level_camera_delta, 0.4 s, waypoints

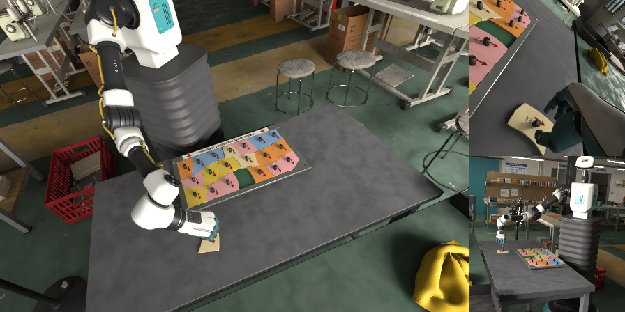R -171 692 342, 0 100 -1, 99 0 17, 19, tips 15 23 124, 15 71 126, 7 44 74, -10 40 66, -22 39 60. Base. Camera 737, -9 72 69, 99 13 0

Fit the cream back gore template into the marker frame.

R501518500501501499491t500505500i500493500m500500500r500500500l500500500 B500500500
